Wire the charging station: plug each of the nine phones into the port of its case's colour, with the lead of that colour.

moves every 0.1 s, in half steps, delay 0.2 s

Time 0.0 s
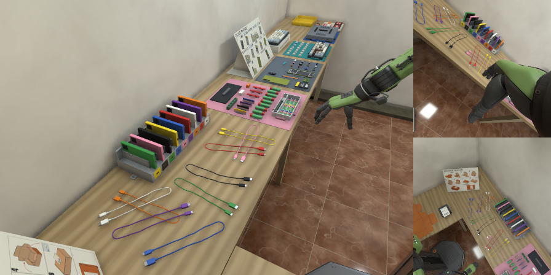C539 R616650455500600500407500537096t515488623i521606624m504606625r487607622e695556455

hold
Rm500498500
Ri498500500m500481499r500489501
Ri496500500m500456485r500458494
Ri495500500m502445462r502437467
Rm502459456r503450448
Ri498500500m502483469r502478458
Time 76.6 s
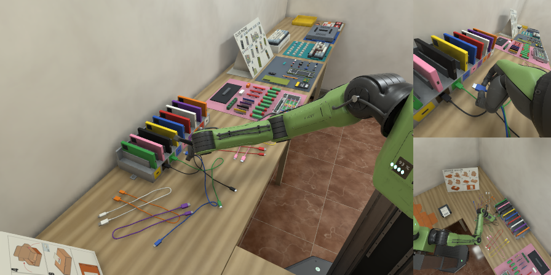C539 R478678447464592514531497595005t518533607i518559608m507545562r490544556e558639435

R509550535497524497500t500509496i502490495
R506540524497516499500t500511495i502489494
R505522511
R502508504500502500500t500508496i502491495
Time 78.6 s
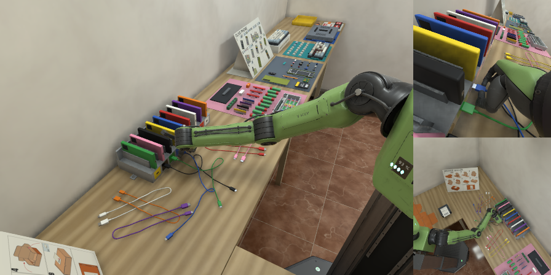C539 R469691462468594512547505588004t517533606i519559608m507545562r490544556e545635427

R495498502500500500500t502510496i502489494
Rt502512494i502487492
Rt503514493i502486491
Rt504516492i503484490
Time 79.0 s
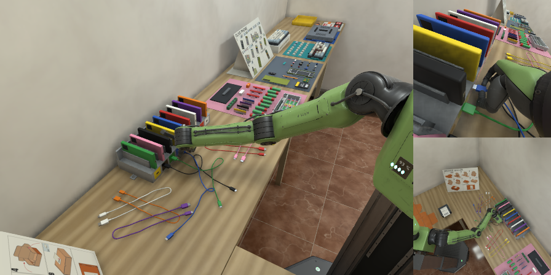C539 R468691462468594512547505588004t516533606i519559608m507545562r490544556e545635427

Rt504517491i503483489
Rt504518491i502482488
R498500501500500500500
hold
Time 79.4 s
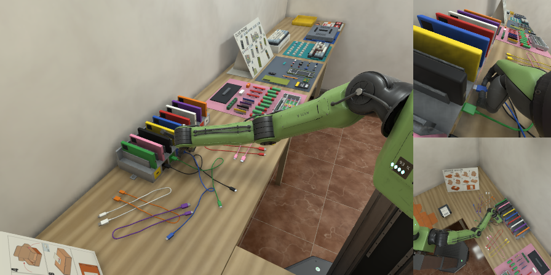C539 R468690462468594512547505588004t517533606i519560608m507545562r490544556e545635427

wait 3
R498502501
R500502500
R502502499
R504500498
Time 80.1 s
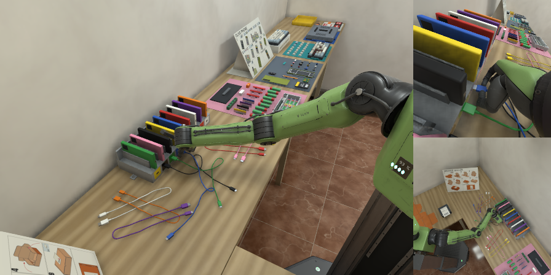C539 R468691462468594512547505588004t517533606i519560608m507545562r490544556e545635427

R504498498502502499500
R504496498t503514493i502486491
R502496499t502510495i501490494r500500499
R500496500t502508496i501491495
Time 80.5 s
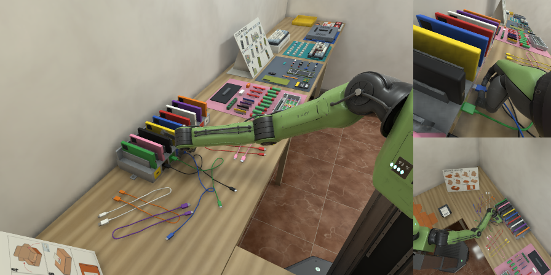C539 R469690462468594512548505588004t518533607i519559608m507545562r490544556e545635427

R496498502500500500500
R495498502r500500501
R493500503t501510496
R493500503498498501500t501512495i502489494
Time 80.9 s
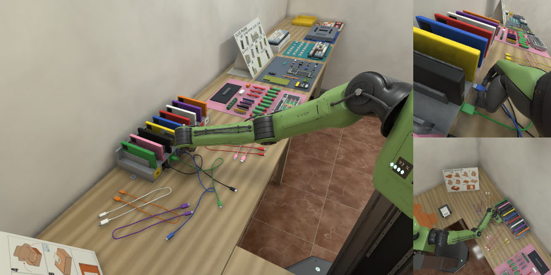C539 R469690462468594512548505588004t519533607i518559608m507545562r490544555e545635427

R493500503t502513493i503487492
Rt503515492i503486491
Rt503517491i500484489
R496500502500500500500t503519489i497483489
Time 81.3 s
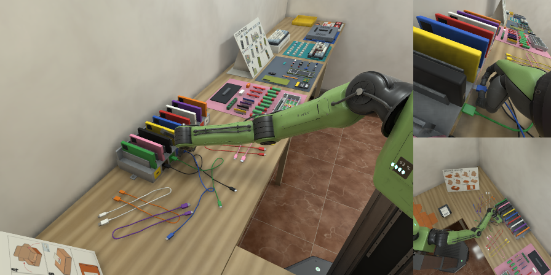C539 R468690462468594512547505588004t517533606i524559608m507545562r490544556e545635427

hold
hold
R498500501i502482488
hold
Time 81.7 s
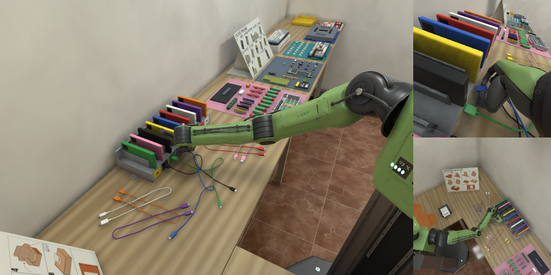C539 R468690462468594512547505588004t517533606i520559608m507545562r490544556e544634427

hold
hold
hold
hold
R498500501t503521487i503479486
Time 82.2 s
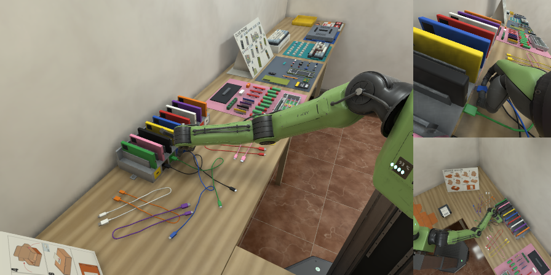C539 R468690462468594512547505588004t517533606i519560608m507545562r490544556e544634427

R495500502t504523485i504478484
R493500503498500501500t504524485i504477484
R493500503
R493500503i505477483
hold
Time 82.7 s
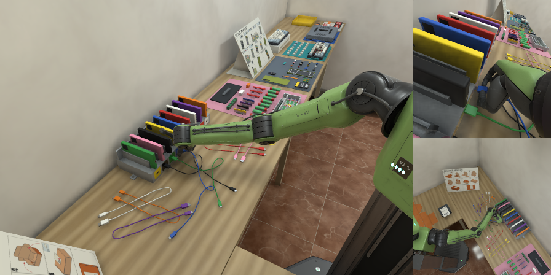C539 R467689463468594511547506588004t516534606i518560609m507545562r490544556e543634427

hold
hold
hold
hold
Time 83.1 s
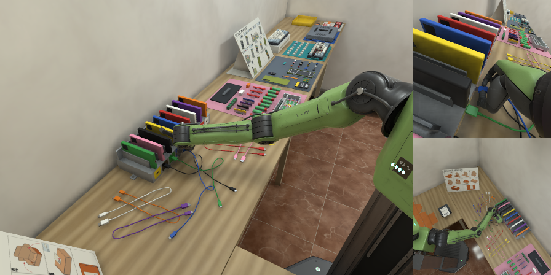C539 R467689463468594511547506588004t515534606i518560609m507545562r490544556e543634427

hold
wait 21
R493502505498502501500
R490502507
R488502507
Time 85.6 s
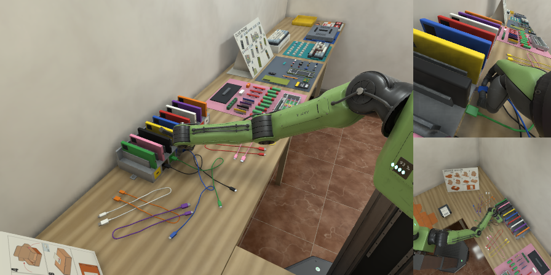C539 R467689463468594511548506588004t515534606i518560609m507545562r490544556e543634427

R486502508498500501500
R484502509
R486504508498500501500
R486504508
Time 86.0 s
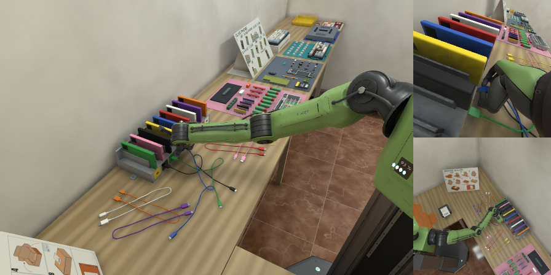C539 R465688464467594510549507587004t513534606i518560609m507546562r490544556e541632426

R486506508498498501500
R484508509498498501500
R484508509
R484508509499498503500
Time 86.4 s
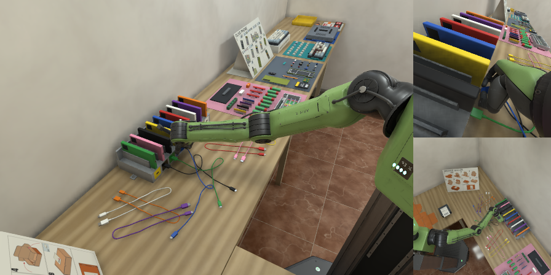C539 R464688464467594509548508587004t512534606i518560609m507546561r490544555e540631425

hold
hold
hold
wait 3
R488508507
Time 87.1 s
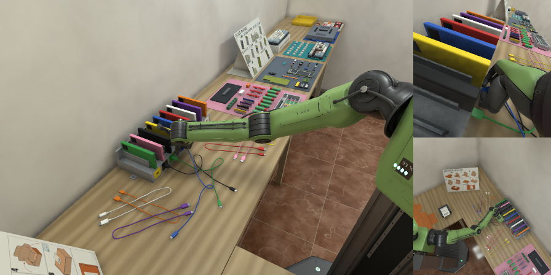C539 R464688464467594509548509587004t512534606i518560609m507546561r490544556e540631425

R493508505500500500500
R496508502
R500508500500500500500
R500508500
hold
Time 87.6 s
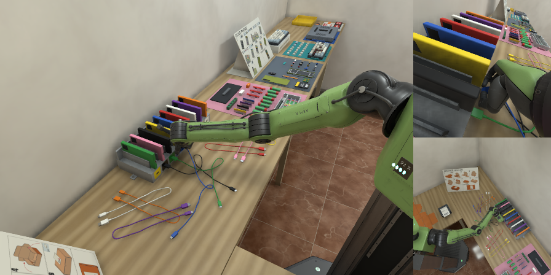C539 R464688464467594510549508587004t513534606i518560609m507546562r490544556e541632426

hold
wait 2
R498508501501500502500t507521487i504479486
R498508501502500504500t506519489i503481488
R498508501502500505500t506517490i503482489
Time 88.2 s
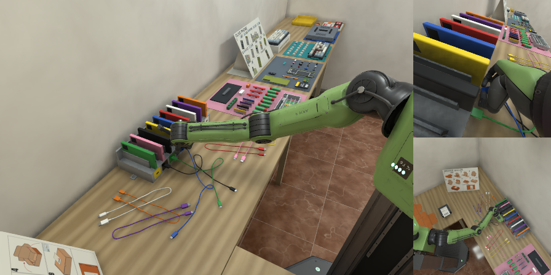C539 R465688464467594510549508587004t513534606i519560609m507545562r490544556e541632426

R498508501503500507500t506516491i503484490
R496506502503500507500t505515492i502485491
R496506502502500505500t505514493
hold
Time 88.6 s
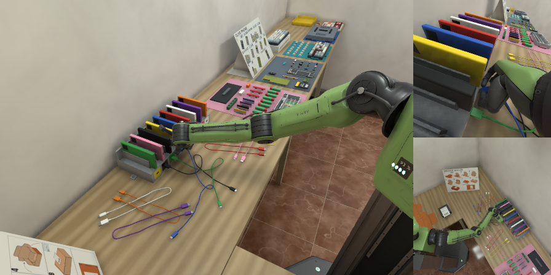C539 R465688464462592512548508587004t515533606i518560609m507545562r490544556e543633427

Rt504514493i503486492
Rt504513493
hold
hold
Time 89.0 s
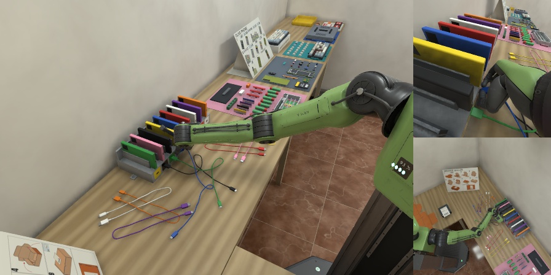C539 R465688464461591513548509587004t515533606i519560609m507545562r490544556e544634427

hold
R505502498502502504500t503515492i502485491
R516498491505504507500t502516491i502484490
R530494484509504509500t502515492i502485490
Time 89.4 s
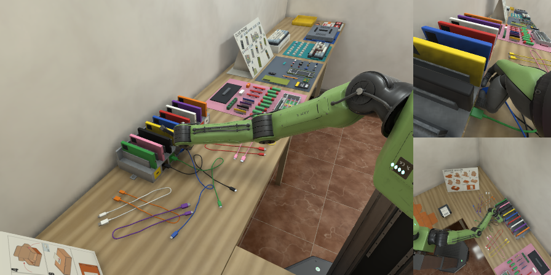C539 R465689464461591513549509587004t517533607i519559609m507545562r490544555e545634428

R541488480510504513500t501511495i502489494
R554486474510502513500t500509496i500491495
R563484470512500512500t501510495i499490494
R570486465511496510500t502512494i502488493
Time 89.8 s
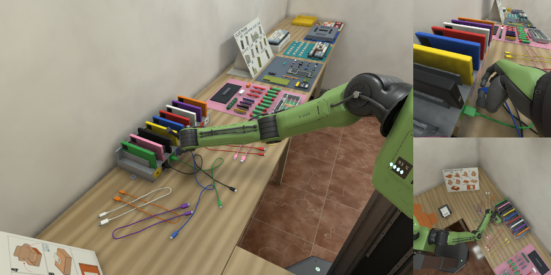C539 R472686460453586521550507586004t517533607i518559609m507545562r490544556e555638433

R576492460508492508500t502514492i503487492
R583498455505490502500t502516491i503486491
R586502453503488497500t502517491i503485490
R585508456501488493500t502517490i500484489
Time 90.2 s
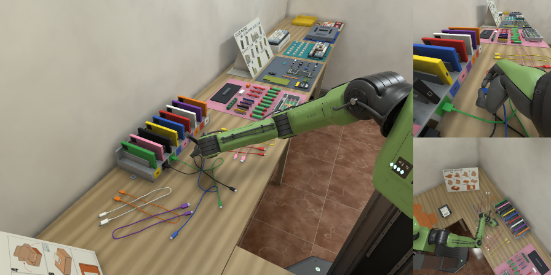C539 R486684454448582524547504588004t518533607i521558609m507545562r490544556e570638442

R586512458500488489500
R583518461498488486500
R577524466496488482500
R560534473496492480500t502516491i501486491
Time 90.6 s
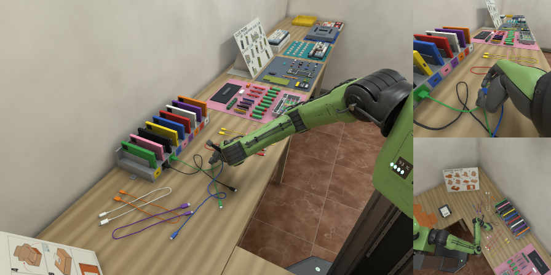C539 R506686444451585519538501593004t517533607i520558609m507545562r490544556e582637447

R541540480495494483500t502511494i500490494
R521540488494498485500t502509495i500492495
R508532494495498489500
R501518497
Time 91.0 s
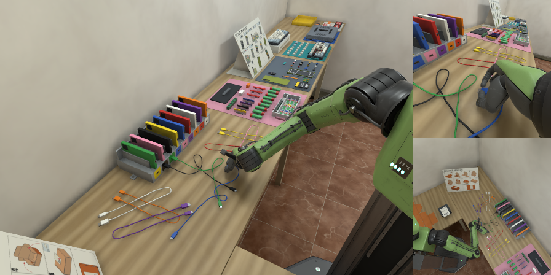C539 R516693440460590514534500594004t517533607i519558609m507545562r490544556e588639445

R499506498499500498500
Rt500511495i501490495
Rt500512494i501489494
Rt501514493i502487493
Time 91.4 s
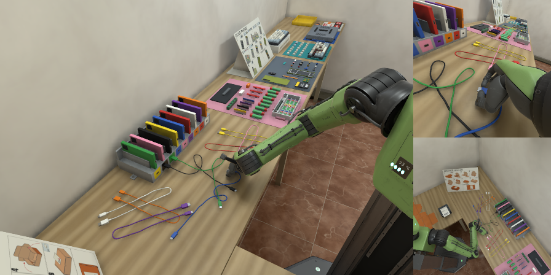C539 R516696439463592513533500594004t519533607i519559609m507545562r490544556e588641444

Rt501516492i503486492
Rt501517491i503485491
R499502503t501517490i502484490
hold
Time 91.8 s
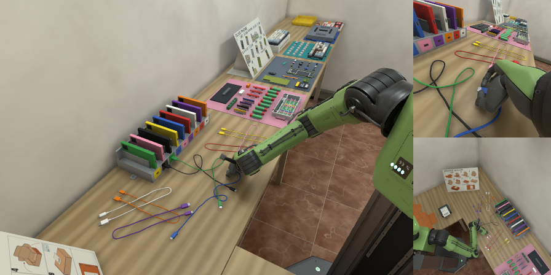C539 R516696439463592513534500594004t519533607i519559609m507545562r490544556e588641443

R500500500t501518490
hold
hold
hold
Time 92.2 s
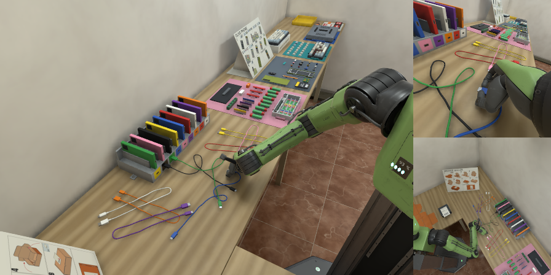C539 R516696439463592513533500594004t519533607i518559609m507545562r490544556e588641443

R500500500
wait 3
Rt500514493i502487493
Rt500505498i501495498
Rt500499500i500501500
Rt500498500i500502500
Rt500496500i499504500
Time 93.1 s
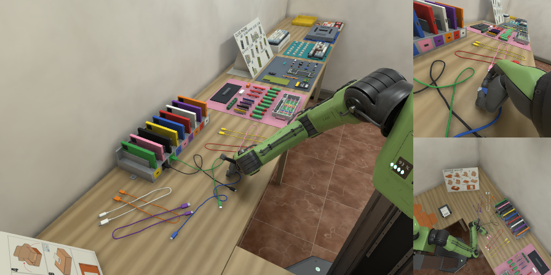C539 R516696439463592513534500594004t518533607i518559609m507545562r490544556e588641443

Rt500495500i499505500
Rt499495500i499506499m500499505r500498504
Rt499498499m500499506r500497506
Rm500500506r500497507
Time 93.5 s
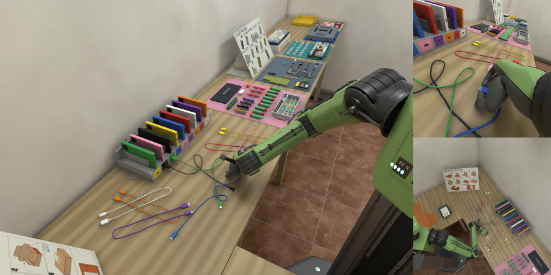C539 R516696439463592513534500594011t519528607i518563609m507545562r490543556e588641444

Rm500500506r500499505
Rm500499505r500500504
Rm500499504
R500498500m500499503
